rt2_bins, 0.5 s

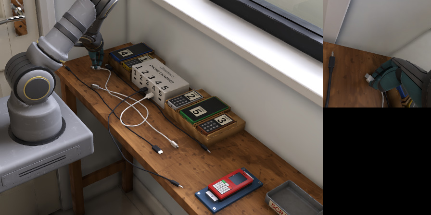R 409 302 819, 0 0 -100, 75 67 0, 8, tips 13 29 104, 17 50 105, 3 49 104. Base. Camera -267 -941 1689, 50 63 -60, 81 -59 5

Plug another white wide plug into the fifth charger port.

0 128 128 128 128 128 128 213 128 128 128 128 128 128 128 129 128 128 128 128
